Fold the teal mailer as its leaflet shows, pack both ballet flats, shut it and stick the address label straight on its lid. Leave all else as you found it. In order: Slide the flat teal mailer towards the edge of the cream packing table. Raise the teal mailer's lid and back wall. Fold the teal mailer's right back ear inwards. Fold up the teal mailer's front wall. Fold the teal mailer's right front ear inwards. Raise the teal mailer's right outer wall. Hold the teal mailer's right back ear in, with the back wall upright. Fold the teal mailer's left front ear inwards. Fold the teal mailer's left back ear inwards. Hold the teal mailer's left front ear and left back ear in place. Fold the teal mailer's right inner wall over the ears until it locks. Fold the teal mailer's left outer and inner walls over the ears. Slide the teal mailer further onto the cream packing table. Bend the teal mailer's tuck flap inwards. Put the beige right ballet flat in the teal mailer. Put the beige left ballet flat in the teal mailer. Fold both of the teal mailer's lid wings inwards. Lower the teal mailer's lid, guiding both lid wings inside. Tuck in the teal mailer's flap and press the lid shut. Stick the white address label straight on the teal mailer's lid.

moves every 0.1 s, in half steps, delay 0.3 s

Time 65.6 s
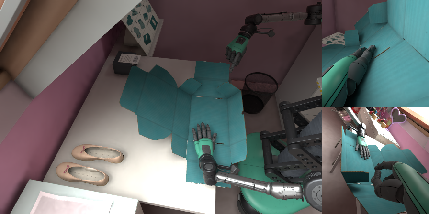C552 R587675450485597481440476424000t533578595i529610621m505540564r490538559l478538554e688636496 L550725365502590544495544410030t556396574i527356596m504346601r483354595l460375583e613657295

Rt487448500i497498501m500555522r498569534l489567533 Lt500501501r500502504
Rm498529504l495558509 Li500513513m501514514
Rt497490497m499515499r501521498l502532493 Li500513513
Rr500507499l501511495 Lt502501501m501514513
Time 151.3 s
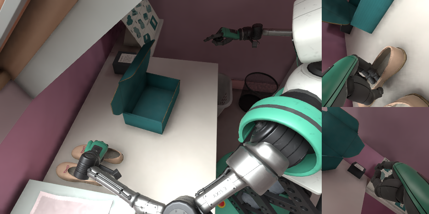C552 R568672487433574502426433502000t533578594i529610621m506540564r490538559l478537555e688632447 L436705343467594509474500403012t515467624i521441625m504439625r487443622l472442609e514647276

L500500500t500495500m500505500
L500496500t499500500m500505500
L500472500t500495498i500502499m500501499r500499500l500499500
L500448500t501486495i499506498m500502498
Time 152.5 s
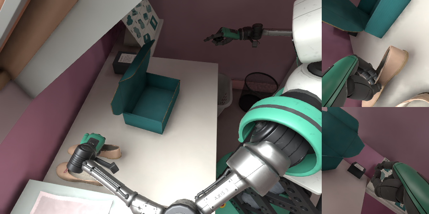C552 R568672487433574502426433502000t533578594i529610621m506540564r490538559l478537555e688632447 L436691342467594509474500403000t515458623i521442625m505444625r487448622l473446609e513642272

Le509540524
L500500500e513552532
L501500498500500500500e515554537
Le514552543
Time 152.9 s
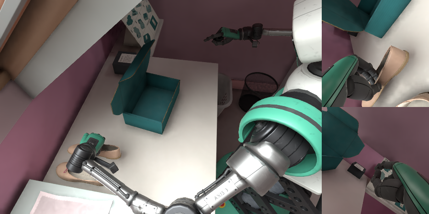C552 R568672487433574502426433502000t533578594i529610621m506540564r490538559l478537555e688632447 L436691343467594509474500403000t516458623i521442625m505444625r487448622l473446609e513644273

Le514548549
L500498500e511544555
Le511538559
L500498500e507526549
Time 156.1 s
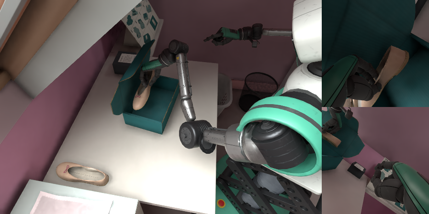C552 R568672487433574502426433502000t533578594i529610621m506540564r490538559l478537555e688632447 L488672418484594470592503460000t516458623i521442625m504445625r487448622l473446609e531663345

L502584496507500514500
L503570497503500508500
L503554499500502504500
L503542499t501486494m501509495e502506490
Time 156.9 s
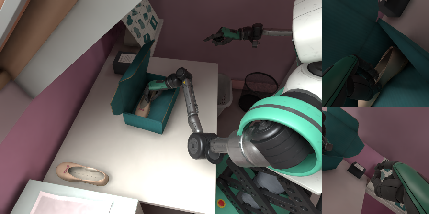C552 R568672487433574502426433502000t533578594i529610621m506540564r490538559l478537555e688632447 L488702420468592475590521463000t516458623i521443625m504446624r487448622l473446609e538672338

Lt500488496i499507498m500505498
Lt500496499i500502499m500502499
Lt500501500i500499500m500499500
Li500499500r500498500l500498500
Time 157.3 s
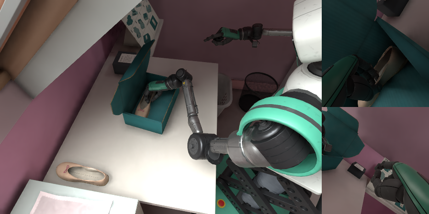C552 R568672487433574502426433502000t533578594i529610621m506540564r490538559l478537555e688632447 L488704420468592475590521462000t516459624i521443624m505446624r487448622l473446609e538672338

Lt500501500i500498500m500498500r500497500l500497500
Lt500502500i500498500m500497500r500496500l500497500
Lt499507500i500494500m500494500r500493500l500493500
Lt499514500i500488501m500488501r500485500l500487500
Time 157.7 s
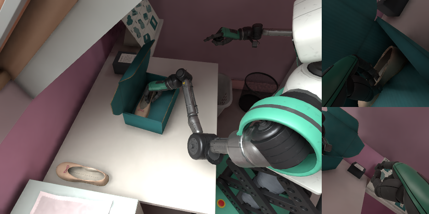C552 R568672487433574502426433502000t533578594i529610621m506540564r490538559l478537555e688632447 L488704420468592475590521463003t516461624i521442625m505445624r487447622l473445609e538672338

Lt499518500i500483501m499484501r500482500l500483500
Lt499514500m499486500r500486500l499485500
Li500494500m499492500r500491500l500490500
Li499500500r500496500
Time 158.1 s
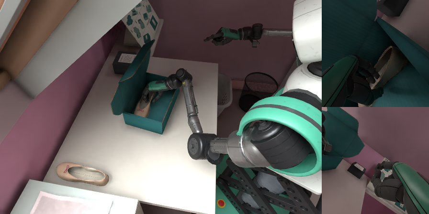C552 R568672487433574502426433502000t533578594i529610621m506540564r490538559l478537555e688632447 L488703420468592475590521462022t516471624i521432625m505435625r487435622l473434609e538672338

Lt500502500
Li500501500
hold
hold
hold
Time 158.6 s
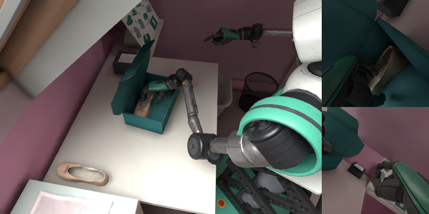C552 R568672487433574502426433502000t533578594i529610621m506540564r490538559l478537555e688632447 L488703420468592475590521462043t515482624i521424626m504424625r487423622l473421609e538672338

hold
L500496500
L500472500
L500440500
L501414498500498500500
L501402494500500500500
L496408474499514497500
L487426449496528494500e464502447
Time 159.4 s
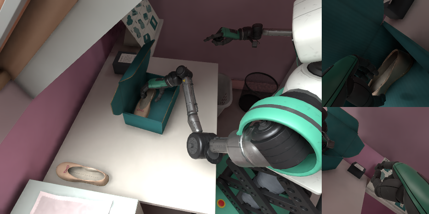C552 R568672487433574502426433502000t533578594i529610621m506540564r490538559l478537555e688632447 L488697420468592475590521462043t515483624i521424626m504424625r487423622l473421609e537672339

L481458424495542491500e462512407
L477486407496552489500e470518378
L476498400496556489500e477512366
L476500400494556489500
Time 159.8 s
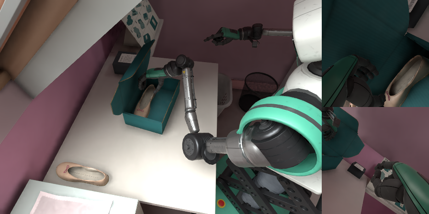C552 R568672487433574502426433502000t533578594i529610621m506540564r490538559l478537555e688632447 L486678415468592478586519453043t515483624i521424626m504424625r487423622l473421609e532670335

L477500401494556489500
L476498400494556489500
L476498400495554487500
L475500402495554487500
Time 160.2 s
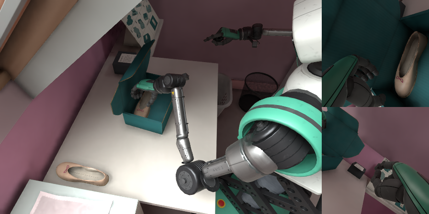C552 R568672487433574502426433502000t533578594i529610621m506540564r490538559l478537555e688632446 L481677394468594488561511422043t515483624i521424626m504424625r487423622l473421609e526672307

L473500401495556487500e504460415
L471500400495554487500e505464437
L464500397494554489500e501466452
L451502396495550491500e494468469
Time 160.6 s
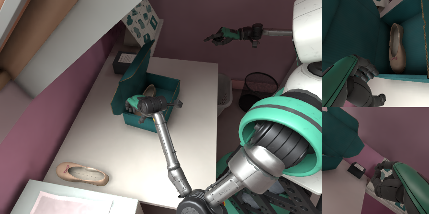C552 R568672487433574502426433502000t533578594i529610621m506540564r490538559l478537555e688632446 L477676373473596497524504403043t515483624i521424626m504424625r487423622l473421609e525664281

L432506401498538499500
L413508408501526507500
L403510417502516512500
L400512424501512513500
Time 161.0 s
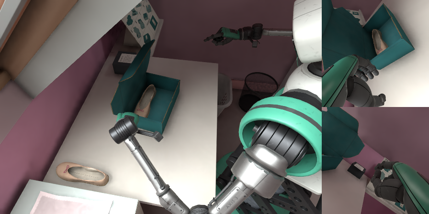C552 R568672487433574502426433502000t533578594i529610621m506540564r490538559l478537555e688632446 L469676352479598504483501401043t515483624i521424626m504424625r487423622l473421609e526657270

L397520440501512513500
L397530460502512512500
L418536488501510507500
L445534511500508504500
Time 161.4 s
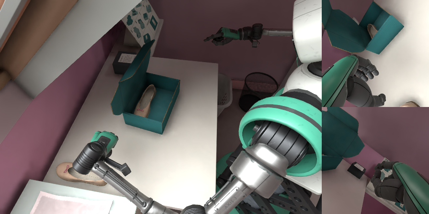C552 R568672487433574502426433502000t533578594i529610621m506540564r490538559l478537555e688632446 L452677336474596510469501405043t515483624i521424626m504424625r487423622l473421609e521652270

L474522515
L493508506
hold
hold
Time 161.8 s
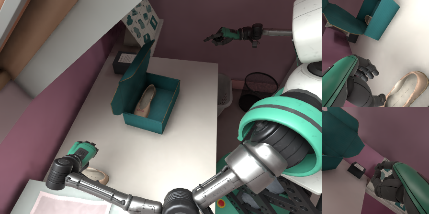C552 R568672487433574502426433502000t533578594i529610621m506540564r490538559l478537555e688632446 L431684330469594515460501408043t515483624i521424626m504424625r487423622l473421609e512648280

L495516502t500497500i500504500m500502500r500503500l500503500
L488532503t500495500i500506500m500505500r500506500l500505500
L483548504498500499500i500506500l500505500
L482556501t500496500i500506500m500505500r500506500l500505500
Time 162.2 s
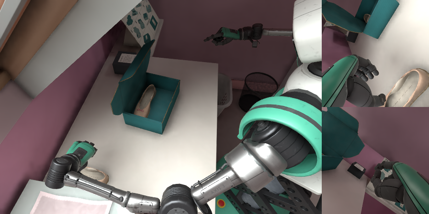C552 R568672487433574502426433502000t533578594i529610621m506540564r490538559l478537555e688632447 L430685331468594514460500408043t515483624i521424626m504424625r487423622l473421609e511648281

L488554502t500496500i500506500m500505500r500506500l500505500
L494548499t500496500i500506500m500505500r500506500l500505500
L497540501t500496500i500506500m500505500r500506500l500505500
L500530500t500496500i500506500m500505500r500506500l500505500
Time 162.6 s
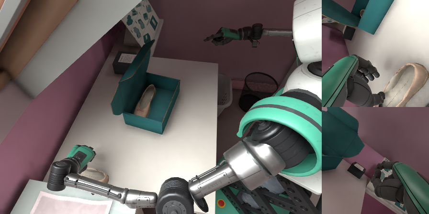C552 R568672487433574502426433502000t533578594i529610621m506540564r490538559l478537555e688632447 L427695332469594514460500408032t515478624i521431626m504430625r487430622l472427609e509648287

L500516500t500496500i500506500m500505500r500506500l500505500
Lt500496500i500506500m500505500r500506500l500505500
L500500500t500495500i500507499m500505500r500506500l500505500
Lt500495500i500507499m500505500r500506500l500505500
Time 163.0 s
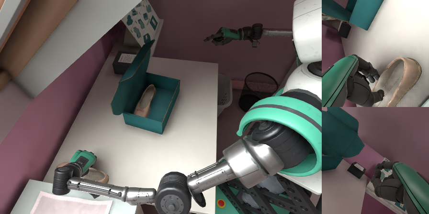C552 R568672487433574502426433502000t533578594i529610621m506540564r490538559l478537555e688632447 L426704332469594514460500408021t515473624i521439626m504436625r487438622l472433609e509649290

Lt500495500i500502500m500505500r500506499l500505500
Lt500495500m500505500l500505500
Lt500495500i500499500m500505500l500505500
Lt500499500i500501500m500501500r500502500l501505500
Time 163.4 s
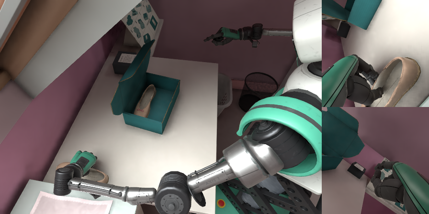C552 R568672487433574502426433502000t533578594i529610621m506540564r490538559l478537555e688632446 L426705332469594514460500408010t515468624i521445626m504442625r487444622l472439609e509650291

Lt501492497i499506498m500502498r500503500l501505500
L500494500t502484494i499510497m501504497
L500472500t502479491i499511495m501506496l500502500
L502446501t502480492
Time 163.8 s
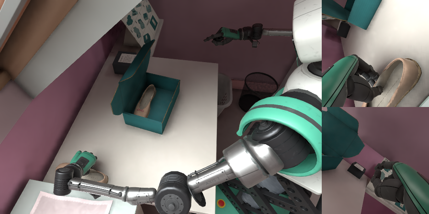C552 R568672487433574502426433502000t533578594i529610621m506540564r490538559l478537555e688632447 L426705332469594513460500408003t515465625i521446626m504446626r487449621l472446609e509650291

L502436501i499512495m500507497r500501500l500501500
L501440498
L500462500
hold
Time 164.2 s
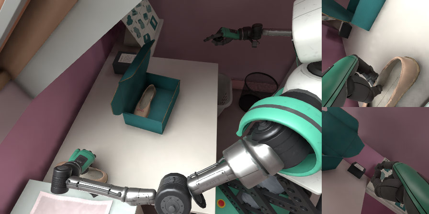C552 R568672487433574502426433502000t533578594i529610621m506540564r490538559l478537555e688632447 L426699332469594513460500408000t516462624i521448625m505446625r487452621l472450609e509649289

L500498500
hold
L503494497
L519480486500502500500
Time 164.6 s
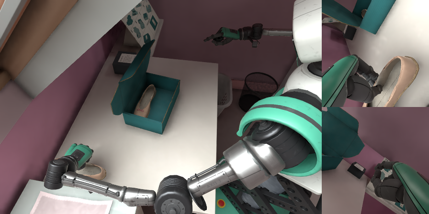C552 R568672487433574502426433502000t533578594i529610621m506540564r490538559l478537555e688632446 L426691332469594513460500408000t516462624i521448625m504447625r487453621l473451609e509647287

L539464480500500500500
L568450488500492500500e550524430
L593444501500484500500e567532425
L607450524500474500500e575536437
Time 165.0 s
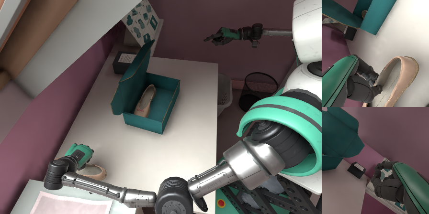C552 R568672487433574502426433502000t533578594i529610621m506540564r490538559l478537555e688632446 L428690331469594514459500409000t516462624i521449625m504447625r487453621l473451609e510647285

L611460546500466500500
L612470559501462498500
L609472567503458499500
L597474577503452499500
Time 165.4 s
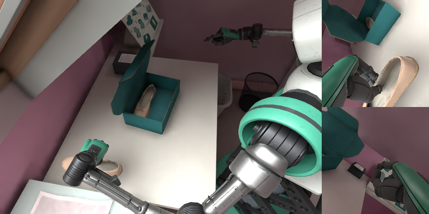C552 R568672487433574502426433502000t533578594i529610621m506540564r490538559l478537555e688632447 L446679331467594509471499404000t516462624i521449625m504447625r487453621l473451609e523654270

L586478589501448498500e501518518
L569484597501444498500e470512539
L555488600503442499500t500481493m500505498e451512564
L549492599502442501500e446518594
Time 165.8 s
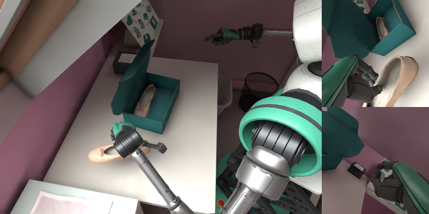C552 R568672487433574502426433502000t533578594i529610621m506540564r490538559l478537555e688632446 L469673344466594498503499400000t516462624i521449625m504447625r487453621l473451609e535660266

L545492602502442501500e452526625
L543496608502446501500e466526649
L540500613502452501500
L535504615502460501500
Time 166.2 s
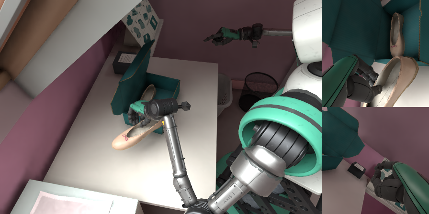C552 R568672487433574502426433502000t533578594i529610621m506540564r490538559l478537555e688632447 L482671365470594484544499410000t515462624i521449625m504446625r487453621l473451609e526664280

L529506615500468500500
L523510612500472500500
L520514609502474501500
L518536590502480501500
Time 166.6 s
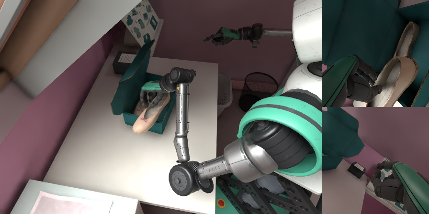C552 R568672487433574502426433502000t533578594i529610621m506540564r490538559l478537555e688632447 L491670389477594475574500433000t515462624i521448625m503446625r487453621l473451609e521668312

L513560566500486500500m501506497
L507582534501492498500
L502594510
L499594497e512524472
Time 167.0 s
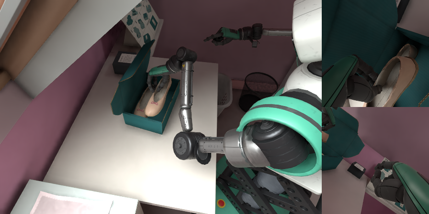C552 R568672487433574502426433502000t533578594i529610621m506540564r490538559l478537555e688632447 L496675412482594470586500448000t515462624i521448625m503446625r487453621l473451609e526665337

L497582497
L499566497
L501550498
L501526498
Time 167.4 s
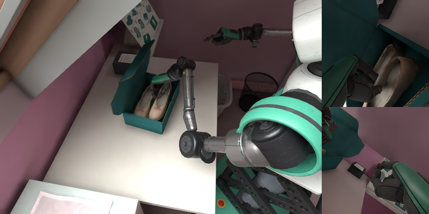C552 R568672487433574502426433502000t533578594i529610621m506540564r490538559l478537555e688632447 L497693417484594470587499452000t515462624i521448625m504446625r487453621l473451609e530668337

L501508498r501503499
hold
hold
L500500500
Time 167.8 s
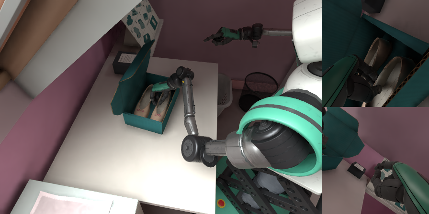C552 R568672487433574502426433502000t533578594i529610621m506540564r490538559l478537555e688632447 L497704417484594470587499451000t515462624i521449625m504447625r487452621l473451609e532671335

hold
hold
hold
L500498500
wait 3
L500500500t501486495i499509497m500504498
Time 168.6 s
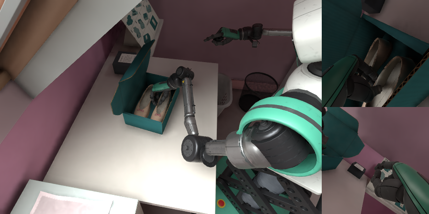C552 R568672487433574502426433502000t533578594i529610621m506540564r490538559l478537555e688632447 L497704417484594470587499451000t515462624i521449625m504447625r487453622l473451609e532671335

Lt500495499i500503499m500502500r500501500
Lt500501500i500499500m500499500r500499500
Lt500501500m500499500r500498500l500498500
Lt500501499i500498499m500498499r500497500l500497500
Lt500502500i500498500m500497500r500496500l500496500
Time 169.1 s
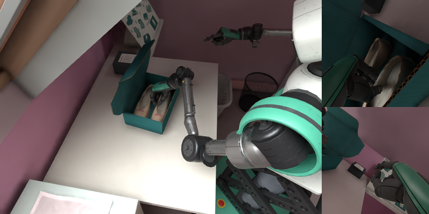C552 R568672487433574502426433502000t533578594i529610621m506540564r490538559l478537555e688632447 L497704417484594470587499451000t515463624i521448626m504447625r487453621l473451609e532671335

Lt500505500i500492500m500494500r500492500l500493500
Lt500511500i500487500m500489500r500483500l500484500
Lt500514500i500484500m500485500r500480500l500482500
Lt500510500i500488500l500488500
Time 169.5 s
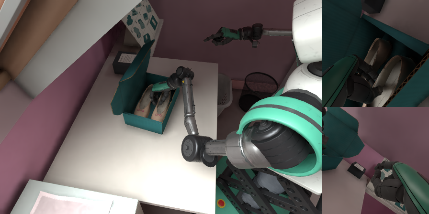C552 R568672487433574502426433502000t533578594i529610621m506540564r490538559l478537555e688632447 L497704417484594470587499451005t515465624i521446625m504444625r487450621l473448609e532671335

Lm500491500r500492500l500491500
Lt500501500m500494500l500495500
hold
hold
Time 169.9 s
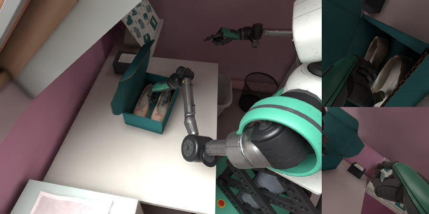C552 R568672487433574502426433502000t533578594i529610621m506540564r490538559l478537555e688632447 L497704417484594470587499451033t515478624i521429625m504430625r487430621l473430609e532671335

hold
Lm500500501
Lm500502500
hold
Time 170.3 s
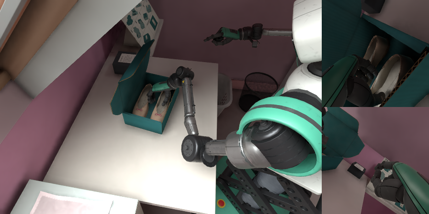C552 R568672487433574502426433502000t533578594i529610621m506540564r490538559l478537555e688632447 L497704417484594470587499451038t515479624i521427625m504425625r487427621l472425609e532671335

L501494498m500502500
L501474498
L501450498
L500422500
L499402497
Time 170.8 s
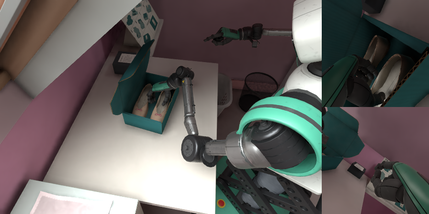C552 R568672487433574502426433502000t533578594i529610621m506540564r490538559l478537555e688632447 L497703417484594470587499451037t515479624i521427625m504427625r487427621l472425609e532671335

L497398486503508497500
L491408470508518492500
L484438447514532488500
L476466429518542484500e475516402
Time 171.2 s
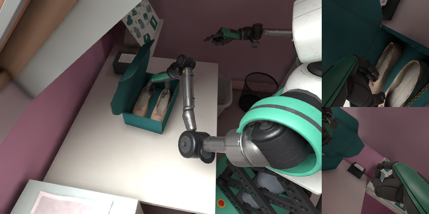C552 R568672487433574502426433502000t533578594i529610621m506540564r490538559l478537555e688632447 L497685416484594471587499450037t515479624i521427625m504427625r487427621l472425609e530668337

L475478422519546482500
L475480422521548483500
L472484423524548484500
L471488422529546489500
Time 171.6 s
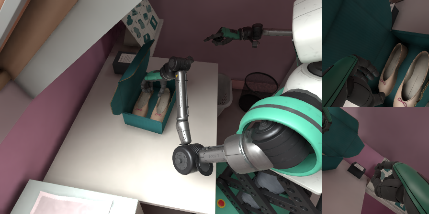C552 R568672487433574502426433502000t533578594i529610621m506540564r490538559l478537555e688632447 L493673405488598486571499430037t515479624i521427625m504427625r487427621l472425609e524669325

L470494424536540498500
L468500427541534505500
L465506430544530508500e567518425
L464510432544528510500e570520450
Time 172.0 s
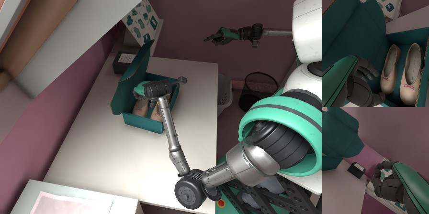C552 R568672487433574502426433502000t533578594i529610621m506540564r490538559l478537555e688632447 L487670389495599509542510410037t515479624i521427625m504427625r487427621l472425609e525671301

L465512435544526510500e560518472
L466512437544526510500e543516490
L470510448535522509500
L478506464525516507500
